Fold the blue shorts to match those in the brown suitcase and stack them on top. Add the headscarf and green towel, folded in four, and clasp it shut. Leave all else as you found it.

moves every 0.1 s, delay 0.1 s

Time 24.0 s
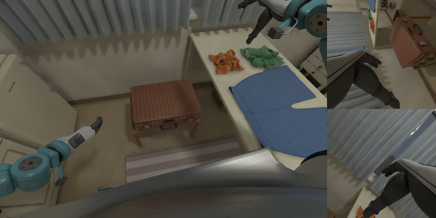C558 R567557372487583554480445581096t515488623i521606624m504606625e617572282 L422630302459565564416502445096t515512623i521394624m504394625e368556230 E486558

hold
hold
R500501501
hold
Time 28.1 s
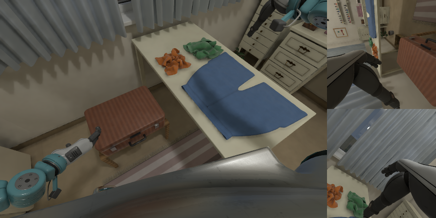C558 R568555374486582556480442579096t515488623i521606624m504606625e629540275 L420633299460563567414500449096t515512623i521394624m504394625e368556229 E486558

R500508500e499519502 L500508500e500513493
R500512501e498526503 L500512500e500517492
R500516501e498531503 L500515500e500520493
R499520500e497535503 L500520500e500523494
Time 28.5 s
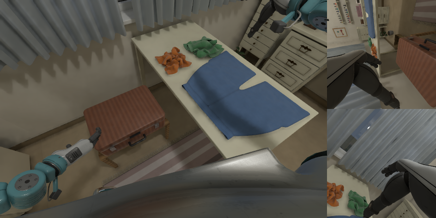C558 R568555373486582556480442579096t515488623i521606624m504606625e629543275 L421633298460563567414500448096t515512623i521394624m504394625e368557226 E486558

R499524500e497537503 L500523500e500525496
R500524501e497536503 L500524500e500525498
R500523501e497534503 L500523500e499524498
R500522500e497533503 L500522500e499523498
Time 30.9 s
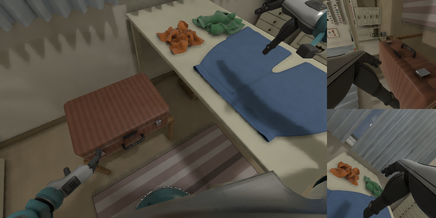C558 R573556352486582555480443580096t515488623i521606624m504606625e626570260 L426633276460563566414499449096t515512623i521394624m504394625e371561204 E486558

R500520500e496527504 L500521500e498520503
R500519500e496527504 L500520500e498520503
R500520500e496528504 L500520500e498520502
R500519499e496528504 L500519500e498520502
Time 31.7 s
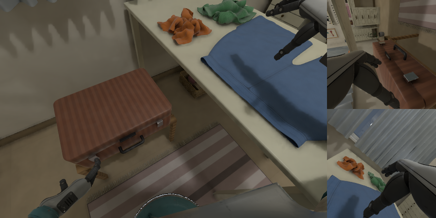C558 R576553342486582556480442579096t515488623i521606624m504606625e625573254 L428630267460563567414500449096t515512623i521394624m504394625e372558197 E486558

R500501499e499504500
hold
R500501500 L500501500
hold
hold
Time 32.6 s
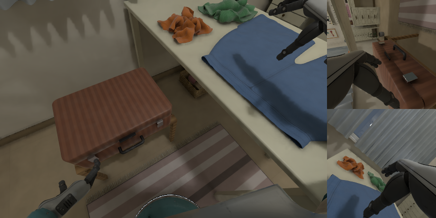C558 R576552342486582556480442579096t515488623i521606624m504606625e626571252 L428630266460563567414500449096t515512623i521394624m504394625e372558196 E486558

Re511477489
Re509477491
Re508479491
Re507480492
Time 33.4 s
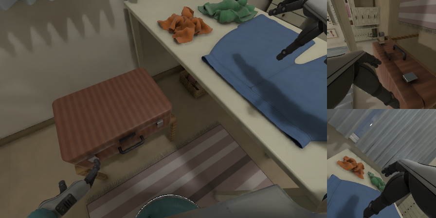C558 R576552342486582556480442579096t515488623i521606624m504606625e634551244 L428630266460563567414500449096t515512623i521394624m504394625e372558196 E486558

Re503483495
Re503484496
hold
hold
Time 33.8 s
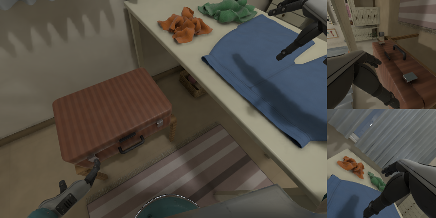C558 R576553342486582556480442579096t515488623i521606624m504606625e635546243 L428630267460563567414500449096t515512623i521394624m504394625e372558196 E486558

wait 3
Li499500500m500510500
Li497500500m500534493
Li495500500m501555471
Li495500500m502550457
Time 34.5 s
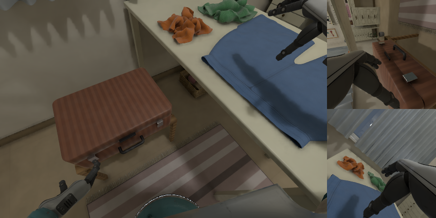C558 R576553342486582556480442579096t515488623i521606624m504606625e635545243 L428630267460563567414500449092t515512623i519394624m504416622e372558196 E486558

Lm502528461
Lm501509478
hold
Lm500501494
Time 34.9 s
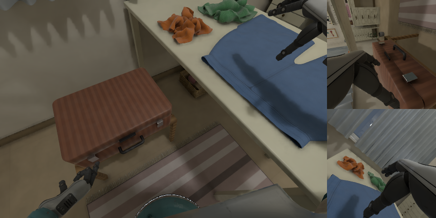C558 R576553342486582556480442579096t515488623i521606624m504606625e635545243 L428630267460563567414500449072t515512623i515395624m506456579e372558196 E486558

hold
hold
hold
L500509503i500504501
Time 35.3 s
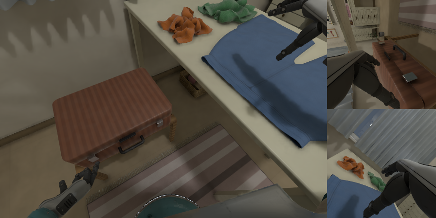C558 R576553342486582556480442579096t515488623i521606624m504606625e635545243 L428630267460563567414500449072t515512623i515395624m506457574e372558196 E486558

L499517507t500494502i500512503m500500499
L499521508t500498501i500507502m501500500
L499521508t500493501i500506500
L499521507500500500500i500503499m500500501
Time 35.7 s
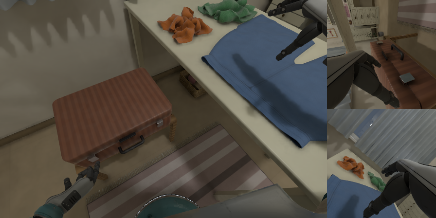C558 R576553342486582556480442579096t515488623i521606624m504606625e635545243 L428637269460563567414500449064t515509624i515403626m506457574e374565197 E486558

L499521507t500492500i500505499
L499521507t500490500i500505500
L499521508i500506500
L499521508t500493499i500506500
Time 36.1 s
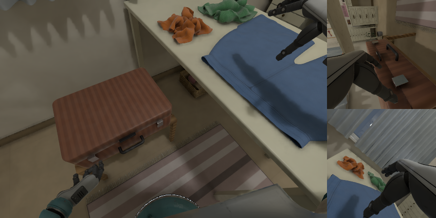C558 R576553342486582556480442579096t515488623i521606624m504606625e635545243 L428645272460562567414500449053t516500626i515408625m506457575e377570198 E486558

L498520508t500490500i500506500
L496519509t500495500i500506500
L495517510t500496500i500505500
L497510507t500497500
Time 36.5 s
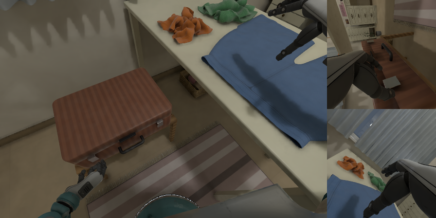C558 R576553342486582556480442579096t515488623i521606624m504606625e635545243 L426655276460562567414500449039t516491625i515417625m506457575e380577199 E486558

Lt500492500i500508500m500500499
Lt499500500i499500500
Lt500496500i500504500
Lt500502500i500497500
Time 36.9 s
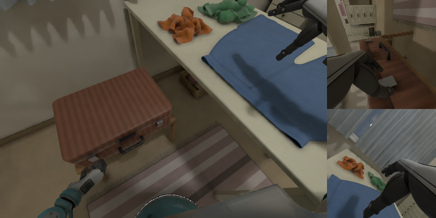C558 R576553342486582556480442579096t515488623i521606624m504606625e635545243 L426657278460563567414500449031t515486625i515422625m506457574e381578200 E486558

Li500498500
hold
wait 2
L500501500501500500500
L499503501503500502500
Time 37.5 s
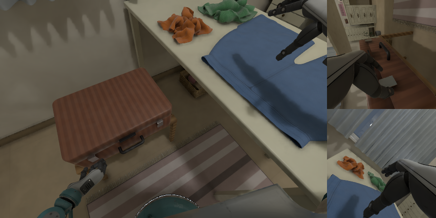C558 R576553342486582556480442579096t515488623i521606624m504606625e635545243 L426657277460563567414500449034t515488625i515419625m506457574e381578200 E486558

L498505501505500503500
L498506502507500504500
L498506502507500504500
L499505502507500504500
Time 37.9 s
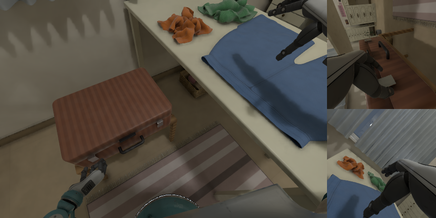C558 R576553342486582556480442579096t515488623i521606624m504606625e635545243 L425658278458556571414500449035t515488625i515419625m506457574e383580199 E486558

L499505502507500504500
L498506502506500504500
L498506502506500504500
L498505503
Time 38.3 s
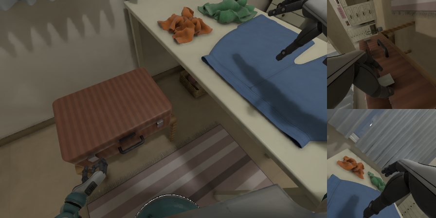C558 R576553342486582556480442579096t515488623i521606624m504606625e635545243 L424660279454545577414500449035t515488625i515419625m506457574e387585199 E486558

L498504504502500501500
L497502505
L497502504
L498502504
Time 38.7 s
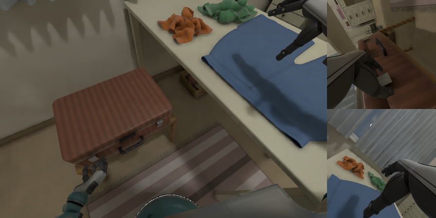C558 R576553342486582556480442579096t515488623i521606624m504606625e635545243 L423662281454542578414500449035t515488625i515419625m506457574e387586200 E486558

L498503504
L497503505
L498502504
hold
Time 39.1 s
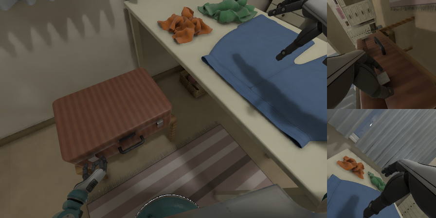C558 R576553342486582556480442579096t515488623i521606624m504606625e635545243 L422663283454542578414500449035t515488625i515419625m506457574e388587201 E486558

hold
Lt500499500i500501500
Lt500495500i500505500
L500500501499500500500
Lt500495500i500505500
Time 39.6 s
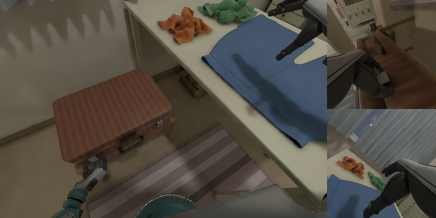C558 R576553342486582556480442579096t515488623i521606624m504606625e635545243 L422663283454542578414500449031t515485625i515422625m506457574e388587201 E486558

L499499501t500496500i500505500
Lt500496500i500505500m500500501
Lt500496500i500505500
Lt500496500i500505500
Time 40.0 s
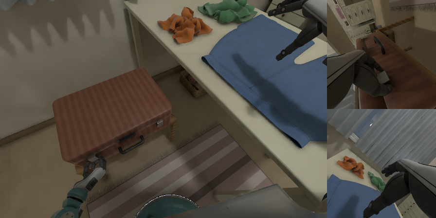C558 R576553342486582556480442579096t515488623i521606624m504606625e635545243 L422663284454543578414500449022t515480625i515428625m506457574e387587201 E486558

Lt500495500i500501500
Lt500495500i500499500
Lt500495500i500499500
L501500499t500495500
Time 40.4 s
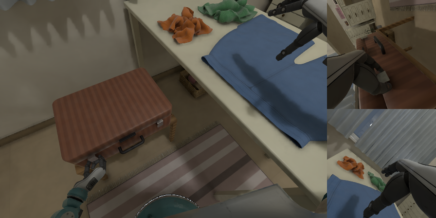C558 R576553342486582556480442579096t515488623i521606624m504606625e635545243 L422663284454543578414500449018t516475625i515428626m506457575e387587201 E486558

L502500497t500495500
L502500496t499495500
L502500496t500491497i501510498m500500499
L503500497t502480493i503522494m500500497
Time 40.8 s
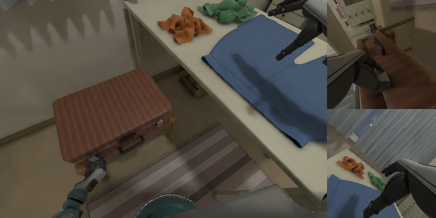C558 R576553342486582556480442579096t515488623i521606624m504606625e635545243 L422663282454543578414500449015t515472625i515427626m506457575e388587200 E486558

L503499497t504470487i505532488
L502499497t503471488m500500497
L501499497t501477491i501523492m500500497
L502500495500500500500t501474489i498525490m500500497
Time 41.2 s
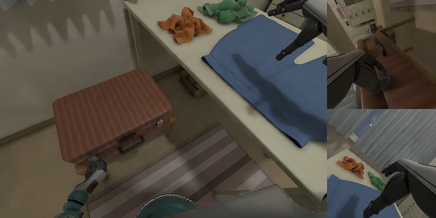C558 R576553342486582556480442579096t515488623i521606624m504606625e635545243 L423662281453543578414500449002t517465623i522440623m506457571e388587200 E486558

L505498497i498509496m500500497
L504498498i500509496m500500497
Lt500507503i496488505m500500506
Lt500504503i498491505
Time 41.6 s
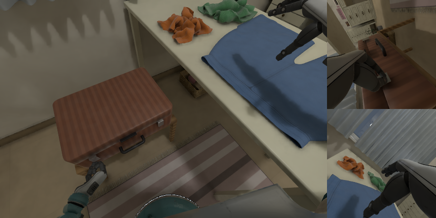C558 R576553342486582556480442579096t515488623i521606624m504606625e635545243 L424662280454543578414500449000t514458621i517448621m506457569e388586199 E486558

Lt501503503i499493504m500500506
Lt500499502i500500502
Lt500497501i500503501
Lt500496500i500505500
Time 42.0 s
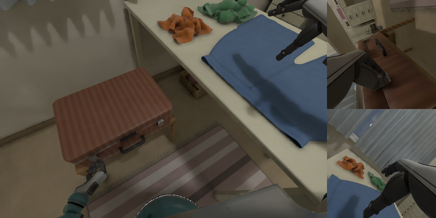C558 R576553342486582556480442579096t515488623i521606624m504606625e635545243 L424662280454543578414500449000t515461624i516441626m506457574e388586199 E486558

Lt500499500i500503500
Lt500510499i499495499
Lt500518499i499488500
Lt500522499i499483499
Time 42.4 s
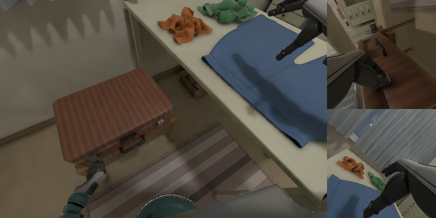C558 R576553342486582556480442579096t515488623i521606624m504606625e635545243 L424662280454542578414500449004t515467624i515439625m506457575e388586199 E486558

Lt500519500i499481500
Lt500513500i500486500
hold
hold
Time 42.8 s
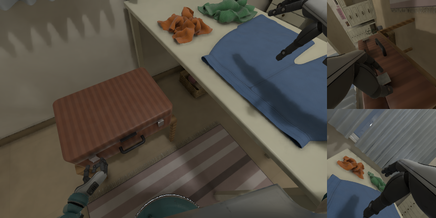C558 R576553342486582556480442579096t515488623i521606624m504606625e635545243 L424662280454542578414500449032t515486624i515421625m506457575e388586199 E486558

hold
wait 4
L499501502
L498501505
L498501506
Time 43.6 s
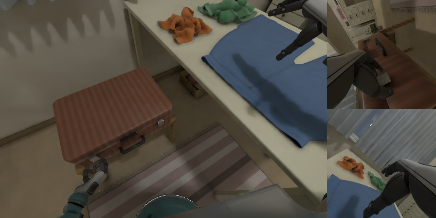C558 R576553342486582556480442579096t515488623i521606624m504606625e635545243 L424662281454542578414500449033t515487624i515420625m506457575e388587200 E486558

L498502505
L498502505
L498501506
L499501504
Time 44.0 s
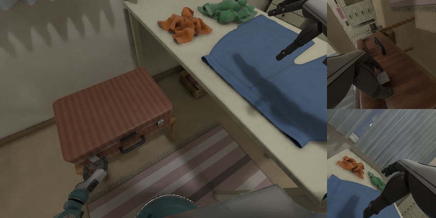C558 R576553342486582556480442579096t515488623i521606624m504606625e635545243 L423663283454543578414500449033t515487624i515420625m506457575e388587200 E486558

hold
L500500500
hold
Lt500498501i500501500
Lt500494501i500505500
hold
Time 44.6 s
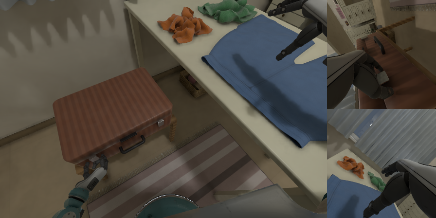C558 R576553342486582556480442579096t515488623i521606624m504606625e635545243 L423663284454543578414500449033t515487624i515420625m506457575e388587201 E486558

Lt500495500i500505500
Lt500495500i500505500
Lt500495500i500505500
Li500505500
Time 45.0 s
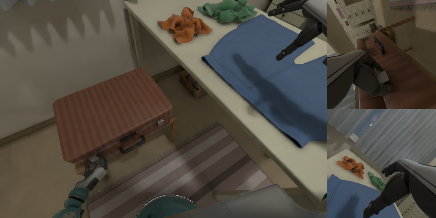C558 R576553342486582556480442579096t515488623i521606624m504606625e635545243 L423663284454543578414500449023t515480625i515427626m506457574e388587201 E486558

Lt500495500i500501500
Lt500495500
Lt500494500
Lt500494500
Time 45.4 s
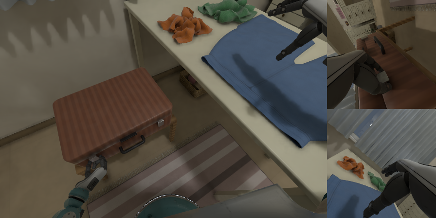C558 R576553342486582556480442579096t515488623i521606624m504606625e635545243 L423663284454543578414500449018t515475625i515428626m506457574e388587201 E486558

Lt500494500
Lt501492497i501509498m500500499
Lt502478492i503524493m500500497
Lt504466484i505536485
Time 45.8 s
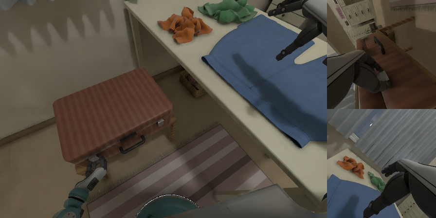C558 R576553342486582556480442579096t515488623i521606624m504606625e635545243 L423663284453542578414500449012t515470624i515429625m506457573e388587201 E486558

L501500500i505535486m500500497
Lt504465483i506537484m500500497
Lm500500497
Lt504465483i505536484m500500497
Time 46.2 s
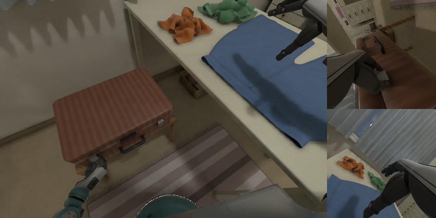C558 R576553342486582556480442579096t515488623i521606624m504606625e635545243 L423663284453542577414500448010t515469624i515431625m506457570e388588201 E486558

Lm500500497
hold
Lm500500497
L502500498
L503500496499502500500
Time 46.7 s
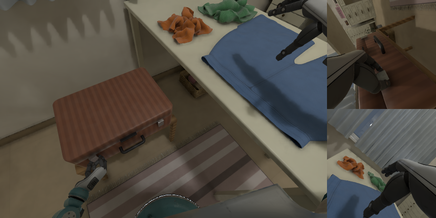C558 R576553342486582556480442579096t515488623i521606624m504606625e635545243 L423663284453542578414500448010t516469624i516431625m506457566e388588201 E486558

L504500495m500499498
L504500494e497498501
Re500497500 L504500494
L504500493
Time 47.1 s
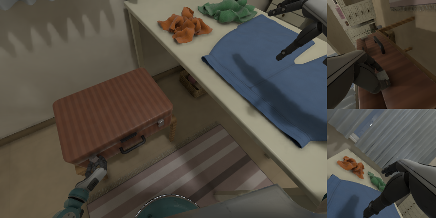C558 R576553342486582556480442579096t515488623i521606624m504606625e635545243 L423663283453542578414500449010t516468624i516430625m506456564e388587201 E486558

L504500493
R500501500 L504499493
L504499492
L504498492
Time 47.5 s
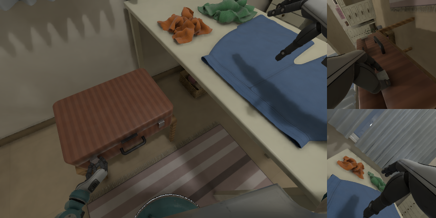C558 R576553342486582556480442579096t515488623i521606624m504606625e635545243 L424663282453543577414500449010t517468624i516430625m506456563e388587200 E486558

hold
L503498496
L502498497
hold
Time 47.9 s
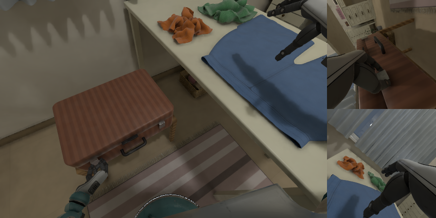C558 R576553342486582556480442579096t515488623i521606624m504606625e635545243 L425663281453543577414500449010t517468624i516430625m506456563e388587200 E486558

hold
Lt501466484m500499499
hold
hold
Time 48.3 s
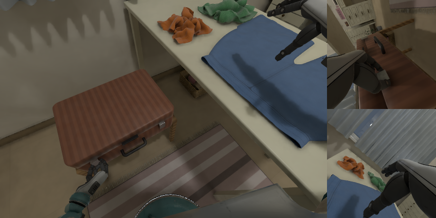C558 R576553342486582556480442579096t515488623i521606624m504606625e635545243 L425663280453543577414499449010t517468624i516430625m506455563e388587200 E486558

hold
hold
hold
hold
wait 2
